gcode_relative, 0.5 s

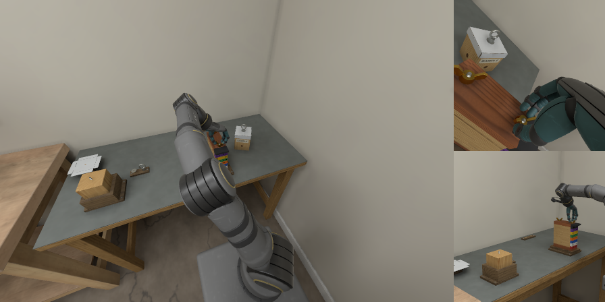R 498 -3 206, 0 0 -100, -8 -100 0, 19, tips 13 24 104, 20 56 105, 5 56 105. Base. Camera 18 131 630, 68 -24 -69, -34 -94 0

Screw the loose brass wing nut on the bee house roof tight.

G91 G1 X-2.1 Y1.7 Z13.9 A-0.2 B0.2 C44.7 S11.9
M100 (thumb) 0.5 6.5 -1.4
M100 (index) -0.5 -4.2 -1.0
M100 (middle) -0.7 -3.0 -1.6
